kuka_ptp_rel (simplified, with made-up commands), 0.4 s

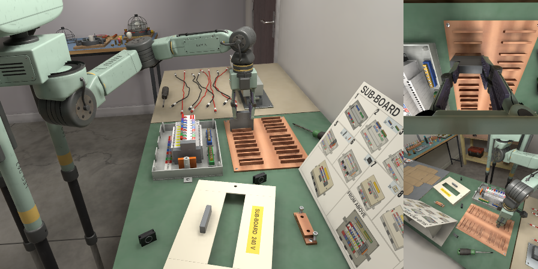R joints -68 98 82 94 -99 -97 64, 725 188 74, 0 0 -100, 100 0 0, 43. Torso joints 617. Base. Camera 587 -812 527, -1 88 -47, 100 -3 -6

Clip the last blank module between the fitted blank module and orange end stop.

PTP_REL {A1 -1.07, A2 3.58, A3 -3.23, A4 3.54, A5 -4.45, A6 -2.04, A7 -3.53}
GRIP(34.2)
SET_torso({t1 -1.0})
